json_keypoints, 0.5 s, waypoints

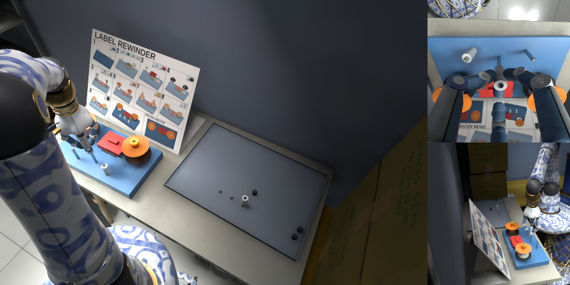R 407 206 128, 0 0 -100, 76 65 0, 11, tips 0 -12 146, 14 8 146, -10 6 146. Camera -12 -192 756, 61 5 -79, 12 -99 4
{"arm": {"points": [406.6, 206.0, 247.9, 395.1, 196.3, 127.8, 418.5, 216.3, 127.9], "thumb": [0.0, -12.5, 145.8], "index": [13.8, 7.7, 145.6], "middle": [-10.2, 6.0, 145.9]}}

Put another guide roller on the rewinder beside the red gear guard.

{"arm": {"points": [406.5, 205.6, 238.0, 399.2, 199.5, 118.0, 414.5, 212.5, 118.0], "thumb": [0.0, 1.0, 138.6], "index": [-4.6, -2.7, 134.5], "middle": [7.4, -2.0, 135.4]}}
